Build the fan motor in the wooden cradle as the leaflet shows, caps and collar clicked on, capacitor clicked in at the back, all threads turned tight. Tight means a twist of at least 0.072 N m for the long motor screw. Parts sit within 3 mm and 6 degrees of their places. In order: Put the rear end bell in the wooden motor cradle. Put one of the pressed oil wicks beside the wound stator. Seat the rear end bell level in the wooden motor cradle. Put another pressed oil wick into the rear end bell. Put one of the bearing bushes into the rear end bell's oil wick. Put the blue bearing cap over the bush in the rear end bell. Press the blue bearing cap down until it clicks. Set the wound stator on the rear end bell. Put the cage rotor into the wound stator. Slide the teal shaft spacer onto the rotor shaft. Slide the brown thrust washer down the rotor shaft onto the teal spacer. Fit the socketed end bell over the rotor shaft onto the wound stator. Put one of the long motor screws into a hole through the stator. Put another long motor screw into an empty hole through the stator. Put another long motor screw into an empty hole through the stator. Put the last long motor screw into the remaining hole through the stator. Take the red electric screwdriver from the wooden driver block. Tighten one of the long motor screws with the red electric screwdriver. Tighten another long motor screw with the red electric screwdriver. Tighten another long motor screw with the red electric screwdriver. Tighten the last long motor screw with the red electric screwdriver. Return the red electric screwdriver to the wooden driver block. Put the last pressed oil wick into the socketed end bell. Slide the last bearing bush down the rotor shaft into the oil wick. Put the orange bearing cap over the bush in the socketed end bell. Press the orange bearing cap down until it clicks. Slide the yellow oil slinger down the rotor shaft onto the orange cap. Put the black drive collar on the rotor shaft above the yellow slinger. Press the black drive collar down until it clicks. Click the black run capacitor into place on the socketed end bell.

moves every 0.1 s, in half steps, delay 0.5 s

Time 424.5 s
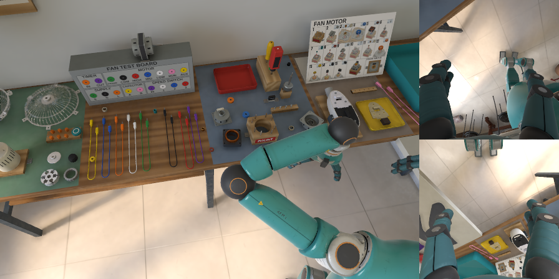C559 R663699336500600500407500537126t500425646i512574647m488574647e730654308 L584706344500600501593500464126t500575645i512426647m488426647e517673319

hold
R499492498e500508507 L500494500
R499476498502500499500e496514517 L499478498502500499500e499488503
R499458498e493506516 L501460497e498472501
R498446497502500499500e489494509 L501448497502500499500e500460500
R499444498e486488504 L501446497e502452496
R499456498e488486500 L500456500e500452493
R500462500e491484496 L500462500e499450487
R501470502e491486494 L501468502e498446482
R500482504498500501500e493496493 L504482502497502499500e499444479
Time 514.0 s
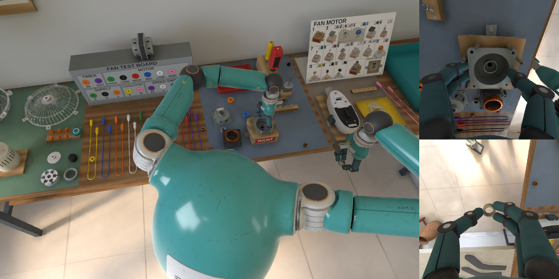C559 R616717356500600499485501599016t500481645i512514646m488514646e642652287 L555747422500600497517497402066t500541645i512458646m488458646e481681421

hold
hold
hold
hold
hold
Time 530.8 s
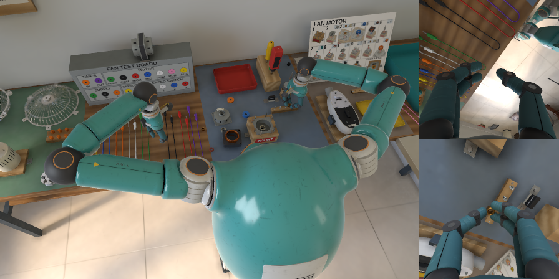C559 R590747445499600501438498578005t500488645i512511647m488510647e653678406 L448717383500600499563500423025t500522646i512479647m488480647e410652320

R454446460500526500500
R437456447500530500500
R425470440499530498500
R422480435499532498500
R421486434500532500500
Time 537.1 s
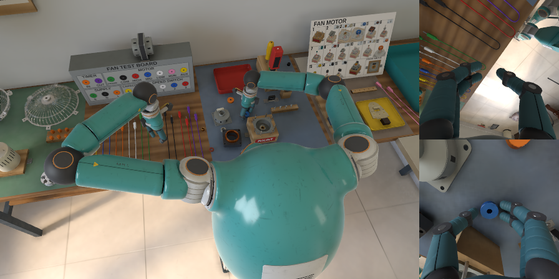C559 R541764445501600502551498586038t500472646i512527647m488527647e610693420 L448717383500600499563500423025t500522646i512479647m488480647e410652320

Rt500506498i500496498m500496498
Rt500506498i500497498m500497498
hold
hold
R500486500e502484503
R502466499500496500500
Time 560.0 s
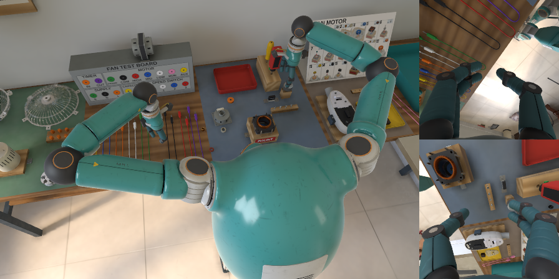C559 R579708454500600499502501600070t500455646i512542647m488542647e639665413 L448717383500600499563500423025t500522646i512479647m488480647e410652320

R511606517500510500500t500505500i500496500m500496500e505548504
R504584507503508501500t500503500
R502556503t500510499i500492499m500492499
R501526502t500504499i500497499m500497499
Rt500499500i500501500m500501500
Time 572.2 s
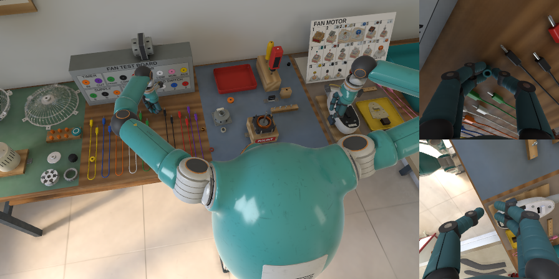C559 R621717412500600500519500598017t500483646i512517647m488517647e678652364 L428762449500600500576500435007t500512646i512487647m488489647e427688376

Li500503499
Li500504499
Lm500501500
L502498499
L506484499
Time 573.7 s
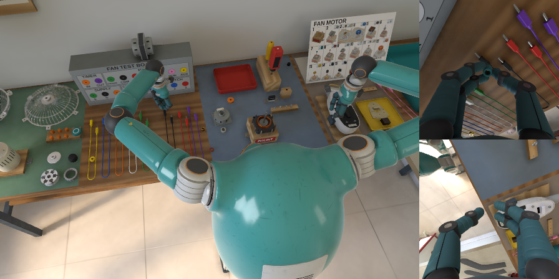C559 R621717412500600500519500598017t500483646i512517647m488517647e678652364 L445750445500600500576500435005t500512645i512486647m488493646e425681374

L603470476
L602462479500500500500
L603466476i500504499
L604466478
L604464478
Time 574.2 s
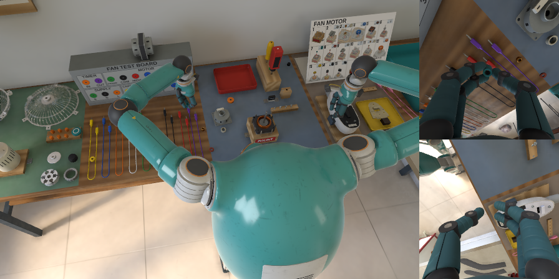C559 R621717412501600500519500598017t500483646i512517647m488517647e678652364 L473740440500600500576501435005t500512645i512486647m488493646e429676379

L602466479
L604464478
L604466478
L604466478
L604466478
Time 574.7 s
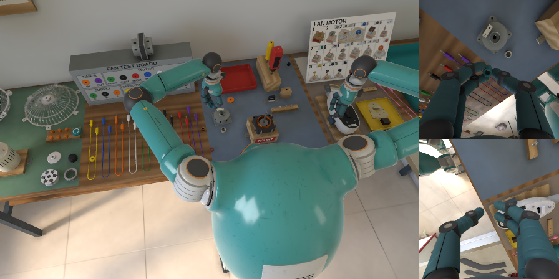C559 R621717412501600500519500598017t500483646i512517647m488517647e678652364 L501731434500600500576500435005t500512645i512486647m488493646e440673388

L604466478
L604466478
L597470478
L574486482
L548504489
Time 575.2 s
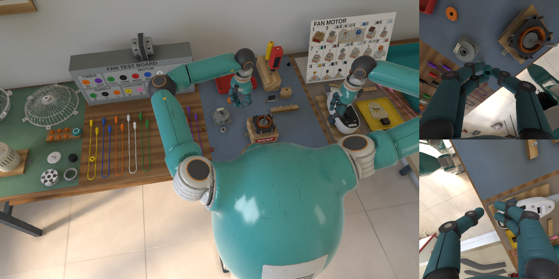C559 R621717412501600500519500598017t500483646i512517647m488517647e678652364 L529722428500600500576500435005t500512645i512486647m488493646e459669398

L526508496
hold
hold
hold
hold
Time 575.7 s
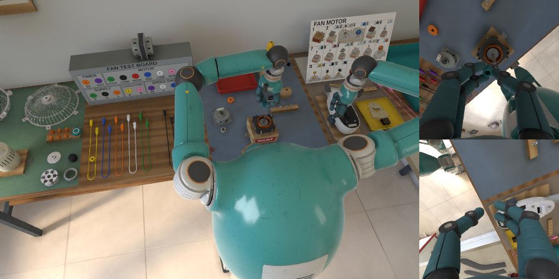C559 R622717412500600500519500598017t500483646i512517647m488517647e678652364 L553715422500600500576500435005t500512645i512486647m488493646e481664403

L500510496502500503500
L499520491504500507500
L499528491504500507500
L499534494
L501552497501500502500
L502566499
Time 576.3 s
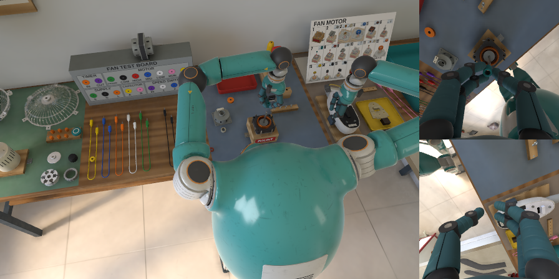C559 R621717412500600500519500598017t500483646i512517647m488517647e678652364 L555716422500600500576500435005t500512645i512486647m488493646e484665403

L500572500
L501566502
L500550500
L500528500t500498500i500503499m500500501
L501510502t500499500i500501500m500500501
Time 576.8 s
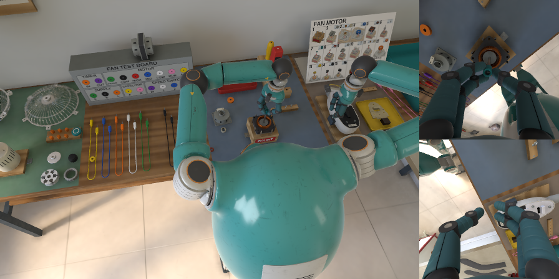C559 R621717412500600500519500598017t500483646i512517647m488517647e678652364 L555727420496600503576505435005t500512645i512486647m488493646e485668403

Lt500501500i500499500m500499500
Lt500502499i500498500m500498499
Lt500503499i500496499m500496499
Lt500504500i500496500m500495500
Li500498500
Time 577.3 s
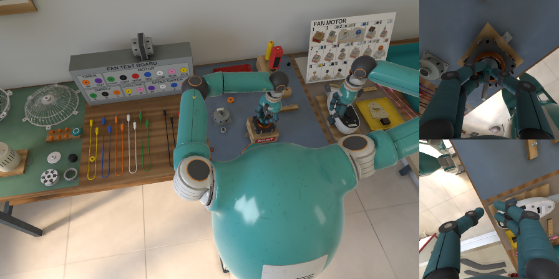C559 R621717412500600500519500598017t500483646i512517647m488517647e678652364 L555740421496600503576505435006t500513646i512486647m488493647e485676404

hold
Lm500497500
Li500501500m500496500
Lm500496500
hold
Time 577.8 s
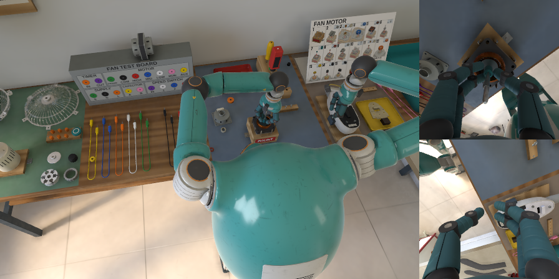C559 R621717412500600500519500598017t500483646i512517647m488517647e678652364 L555740421496600503576505435013t500516645i512482646m488489646e485677404

hold
L500484500
L500462500
L500432500
L500416500
L500426500
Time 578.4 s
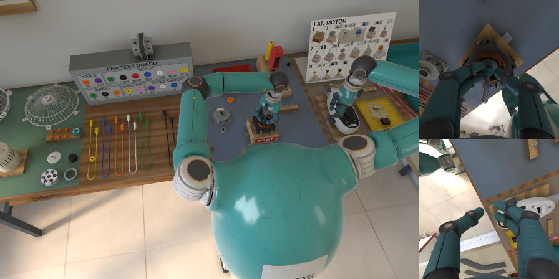C559 R621717412500600500519500598017t500483646i512517647m488517647e678652364 L555740421496600503576505435017t500517645i512483647m488484646e485677404

L498450501
L498476501
L500492500
hold
hold
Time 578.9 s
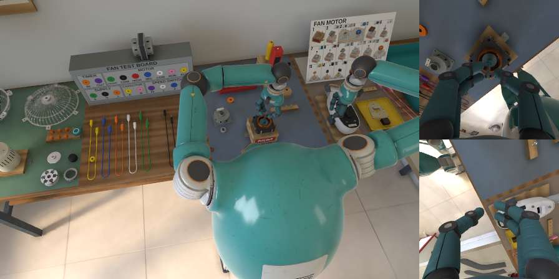C559 R621717412500600500519500598017t500483646i512517647m488517647e678652364 L555727421496600503576505435017t500517645i512483646m488483646e485669403

Lt500504501i500497501m500497501
Lt500517505i500484505m500483505
Lt500537505i500466504m500466504
Lt500545501i500451500m500452500
Lt500539496i500460496m500461496
Lt500524495i500473495m500473495
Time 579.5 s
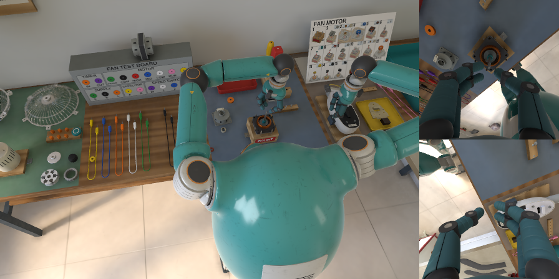C559 R621717412500600500519500598017t500483646i512517647m488517647e678652364 L555720421496600503576505435017t500517645i512483647m488483646e485666403

Lt500513496
hold
hold
hold
L494502499t500500499i500501500
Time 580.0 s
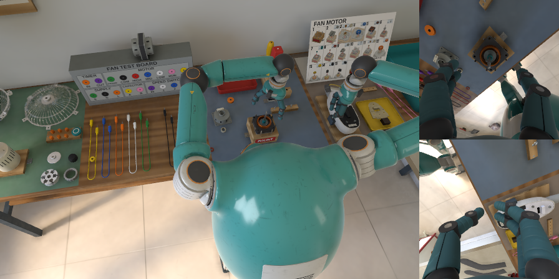C559 R621717412500600500519500598017t500483646i512517647m488517647e678652364 L555720421496600503576505435114t500566648i512434649m488435649e485666403

L491506496t500497500i500503500m500503500
L481512493t500496502i500502501m500503501
L476516491t500496501i500502500m500503500e473502498
L470518490t500498501i500501500m500501500
L472518489t500497501i500502501m500502501
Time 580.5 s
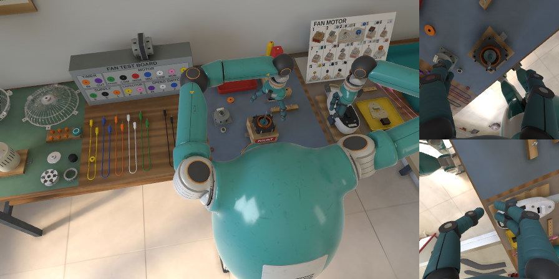C559 R621717412500600500519500598017t500483646i512517647m488517647e678652364 L555720421496600503576505435126t500575645i512426647m488427647e485666403

L472520489t500497499i500503499m500504499
L472518489499500498500i500504499
L470518490i500504499m500503499
L470518490t500498499i500503499m500504499
L472518489t500497500i500504500m500505500
